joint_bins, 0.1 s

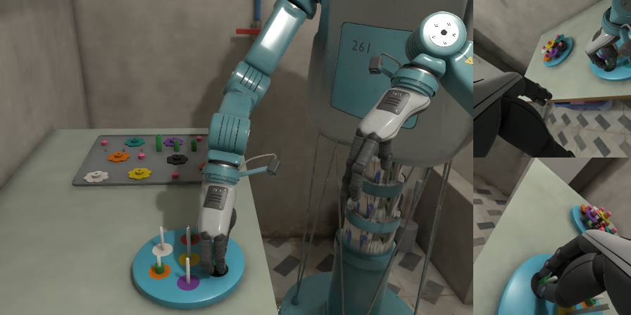R joints 41 8 -46 73 22 -58 13, 553 -34 818, 0 0 -100, 88 47 0, 7, tips 15 35 124, 24 57 126, 7 59 125. L joints 37 29 -47 139 17 -113 58, 388 132 990, 0 0 -100, -100 0 0, 96, tips 15 12 123, 21 -106 124, 4 -106 125. Torso joints 353. Base. Camera 931 357 1290, -65 -61 -44, -69 72 2

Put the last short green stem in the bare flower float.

128 128 128 128 128 128 128 23 128 126 128 128 129 128 128 129 128 128 128 128 128 128 128 128 255 128 128 128 128 128 128 128 128 128 128 128 128 128
